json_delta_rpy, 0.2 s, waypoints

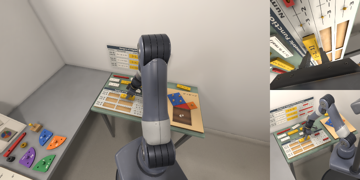R 499 -47 50, 21 36 -91, -76 65 8, 33. Base. Camera 11 120 719, 59 -28 -76, -42 -91 0

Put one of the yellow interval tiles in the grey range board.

{"arm": {"position": {"x": 2.1, "y": 0.6, "z": -3.9}, "grip": 0.00}, "base": {"forward": -0.1, "left": -0.1, "turn_left": 0.0}}
